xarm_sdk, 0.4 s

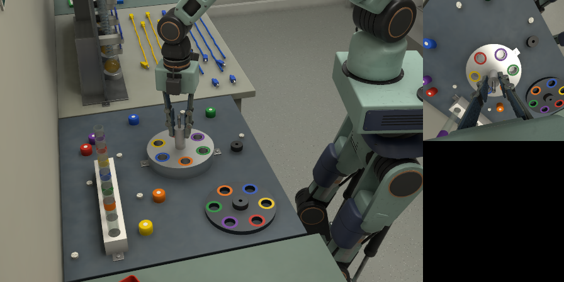R 516 46 97, 1 1 -100, -98 21 0, 27. Camera 462 1125 853, -2 -80 -59, -100 3 -1
arm.set_servo_cartesian([516.1, 45.5, 96.7, -179.8, 0.5, -101.9])
arm.set_gripper_position(164)

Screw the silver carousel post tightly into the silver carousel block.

arm.set_servo_cartesian([514.8, 50.2, 94.7, -180.7, 0.3, -151.0])
arm.set_gripper_position(0)
